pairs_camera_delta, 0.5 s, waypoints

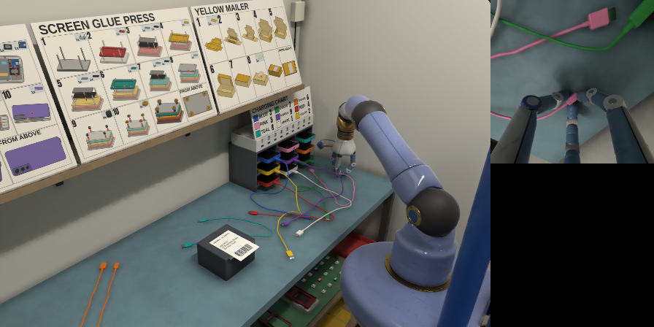R 373 35 1589, -1 89 46, 52 -38 76, 13, tips 0 -14 146, 14 8 145, -12 7 146. Base. Camera 759, 0 -89 -45

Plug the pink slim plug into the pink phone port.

position x=-2 y=+0 z=-4 rotation rx=+8.8 ry=-19.6 rz=-2.4 grip=-13 thumb thumb_x=+0 thumb_y=+4 thumb_z=-1 index index_x=-3 index_y=-1 index_z=+0 middle middle_x=+4 middle_y=-2 middle_z=-2 | base forward=+0 left=+0 turn_left=+0.0
